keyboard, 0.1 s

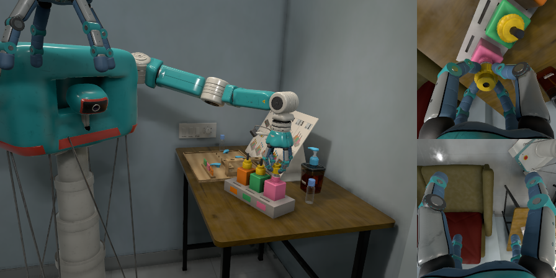R -193 6 410, 0 100 0, 54 0 84, 126, tips 0 -73 123, 72 0 123, 0 72 123, -72 0 123. L 234 329 904, -1 100 0, -33 0 94, 27, tips 0 19 122, 20 0 122, 0 -21 122, -20 0 122. Base. Camera 1222, 1 26 97, 100 -3 0

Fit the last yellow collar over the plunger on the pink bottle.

L> f2 x15
